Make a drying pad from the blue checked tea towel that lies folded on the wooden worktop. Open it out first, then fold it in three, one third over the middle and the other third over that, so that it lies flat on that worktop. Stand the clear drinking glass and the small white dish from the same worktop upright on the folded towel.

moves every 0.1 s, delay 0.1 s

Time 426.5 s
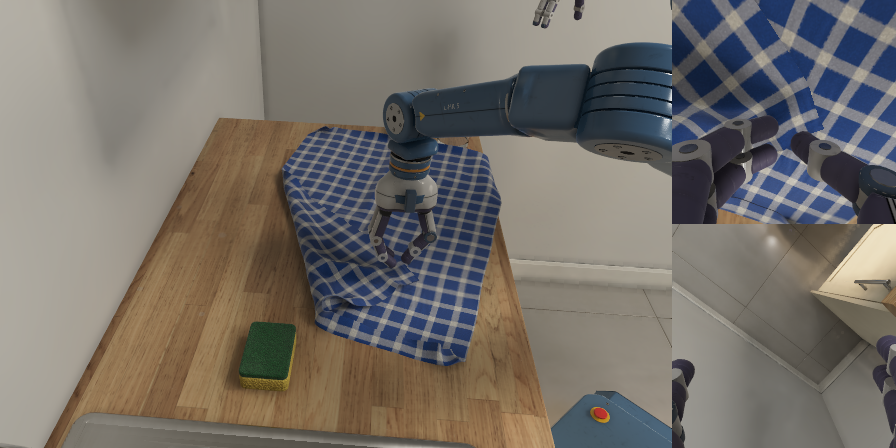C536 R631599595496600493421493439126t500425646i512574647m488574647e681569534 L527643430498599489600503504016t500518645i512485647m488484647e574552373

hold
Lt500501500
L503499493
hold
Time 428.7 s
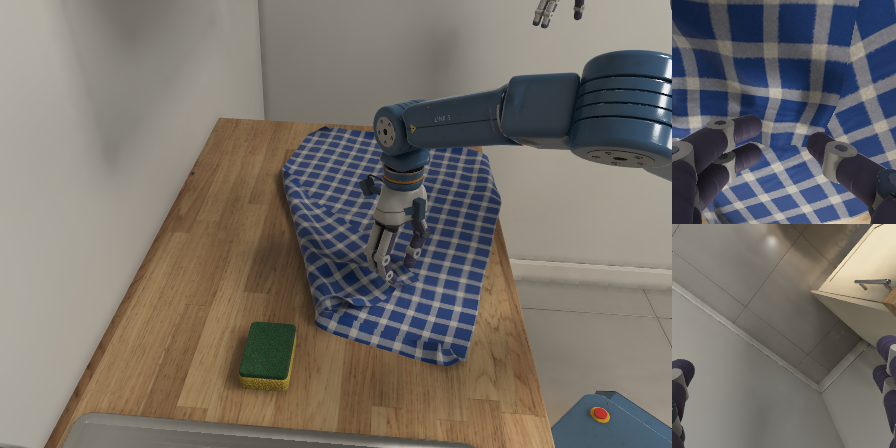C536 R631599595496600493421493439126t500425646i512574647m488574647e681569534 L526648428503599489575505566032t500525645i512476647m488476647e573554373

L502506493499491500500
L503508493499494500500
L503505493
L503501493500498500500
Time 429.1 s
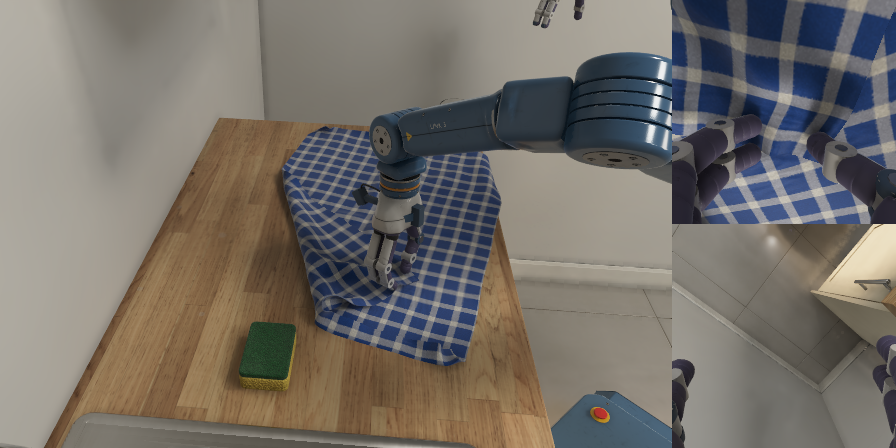C536 R631599595496600493421493439126t500425646i512574647m488574647e681569534 L525651427504599488567506574032t500525645i512476647m488476647e572555374

hold
hold
Lt500496501i500506500m500505500
hold
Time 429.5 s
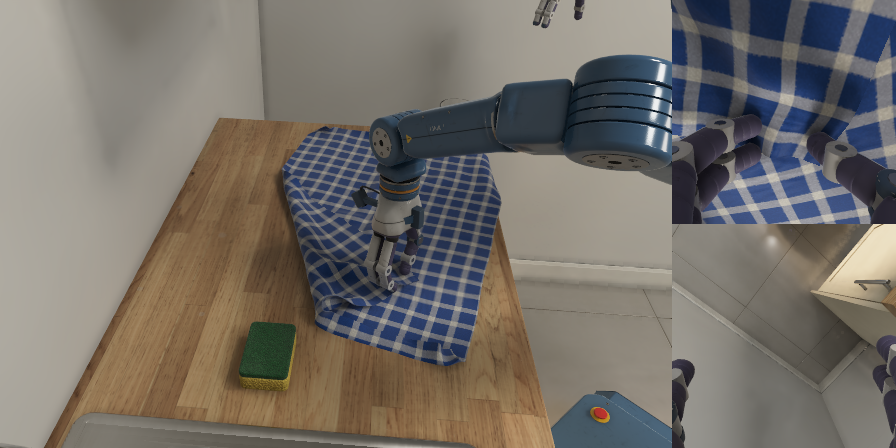C536 R631599595496600493421493439126t500425646i512574647m488574647e681569534 L525651427504599489566506575032t500525645i512476647m488476647e572556374

Lt500495500m500505500
Lt500494500i500506500m500505500
Lt500494500i500506500m500505500
Lt500494500i500506500m500505500
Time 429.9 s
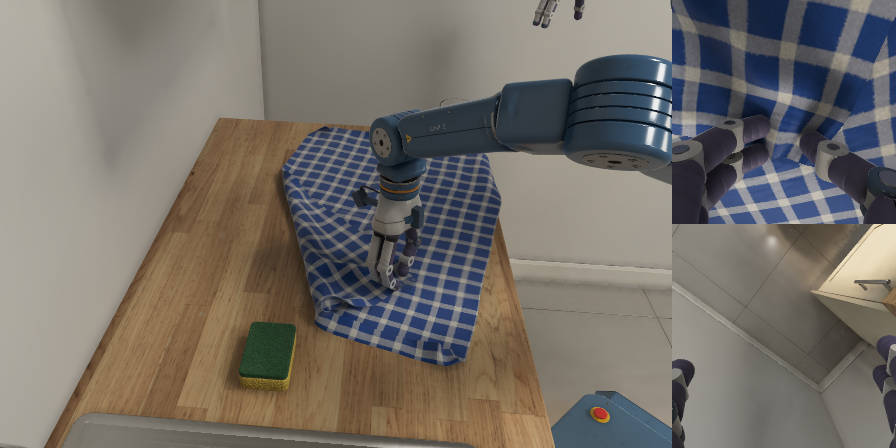C536 R631599595496600493421493439126t500425646i512574647m488574647e681569534 L525651427504599489566506575019t500519646i512483647m488482647e572556374

Lt500494500i500506500m500505500
Lt500494500i500506500m500505500
Lt500494500i500506500m500505500
Lt500494500i500506500m500505500
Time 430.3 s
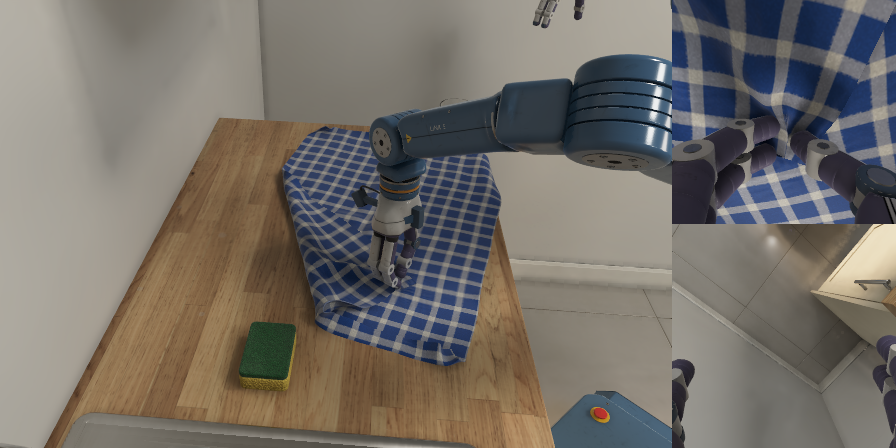C536 R631599595496600493421493439126t500425646i512574647m488574647e681569534 L525651427504599489566506575007t500513646i512490647m488488647e572556374

Lt500494499i500506499m500506499
L504499494500500499500t500493499i500507499m500506500
Lt500492499i500507499m500506500
Lt500498499i500503499m500506499
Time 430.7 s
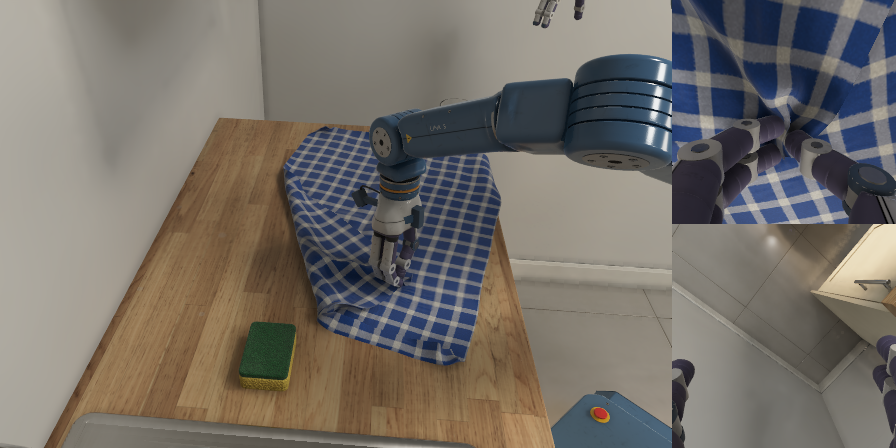C536 R631599595496600493421493439126t500425646i512574647m488574647e681569534 L525651427504599489566506575000t500509647i512492648m488491648e572556374

Lt500498498m500508498
Lt500492496i500507497m500506497
Lt500487495i500509496m500508496
Lt500484493i500512495m500510495
Lt500485494
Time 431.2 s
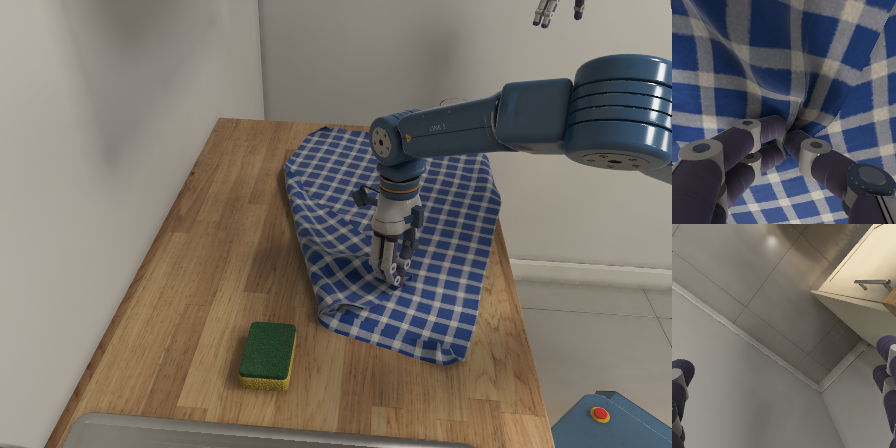C536 R631599595496600493421493439126t500425646i512574647m488574647e681569534 L525651427504599489566506575000t500509647i512493648m488493648e572556374

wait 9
L503499494
hold
L503497493
L499487493
L495478493
